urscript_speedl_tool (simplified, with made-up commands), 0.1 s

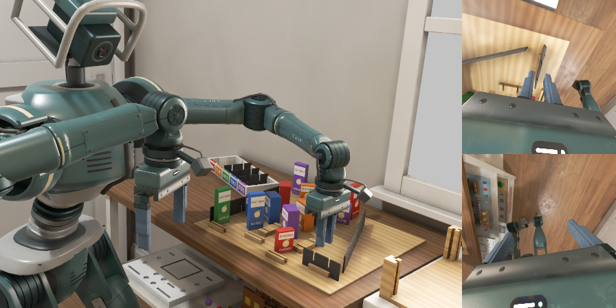R -101 404 866, 0 100 0, -39 0 -92, 110. L 244 552 1159, 0 100 0, -73 1 -68, 20. Base. Camera 647, 1 29 96, 100 -4 0

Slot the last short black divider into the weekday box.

right: speedl(in_tool([0.000, 0.000, 0.000, 0.00, 0.00, 0.00]), a=5)
right: rq_move(0)
left: speedl(in_tool([0.000, 0.002, 0.061, 0.00, 0.00, 0.00]), a=5)
left: rq_move(209)
set_base([0.000, 0.000, 0.00])
